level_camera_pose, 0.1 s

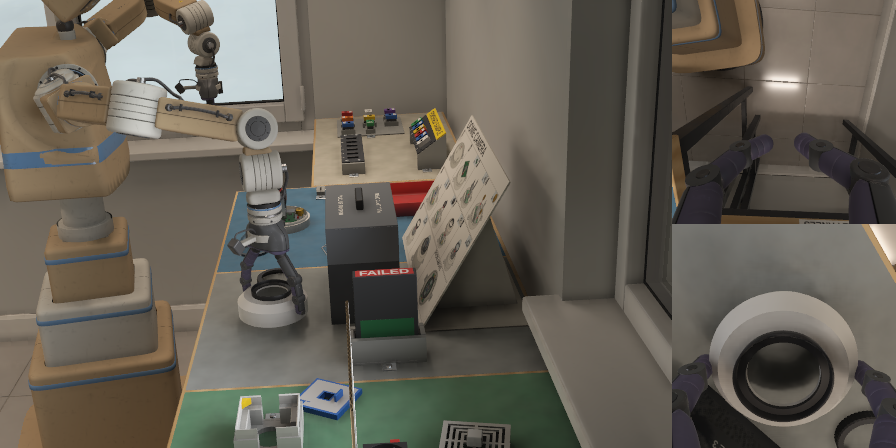R -155 718 1496, 0 100 0, -75 0 66, 116, tips 0 -67 147, 0 66 147. L -366 659 2405, 0 100 0, -11 0 99, 17, tips 0 17 146, 0 -17 147. Base. Camera 1526, -2 36 93, 100 6 0
R461679624500600500425500566116t500500500i500500500 L408665851500600500489500599017t500500500i500500500 B500500500

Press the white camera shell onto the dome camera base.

R461665626500600500425500566101t500541501i500440494 L408665851500600500489500599018
